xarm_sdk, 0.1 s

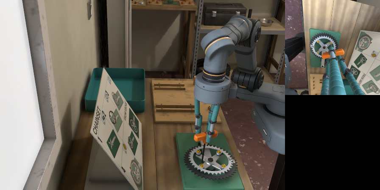R 431 275 183, 0 1 -100, 63 77 1, 27. Base. Camera 652 1112 799, -2 -87 -49, -100 1 2
arm.set_servo_cartesian([431.2, 275.4, 183.3, 179.5, -0.2, 140.7])
arm.set_gripper_position(178)
base.move(0.0, 0.0, 0.0)

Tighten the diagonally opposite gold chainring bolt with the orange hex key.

arm.set_servo_cartesian([431.2, 275.3, 183.5, 179.5, -0.2, 141.2])
arm.set_gripper_position(0)
base.move(0.0, -0.2, 0.0)
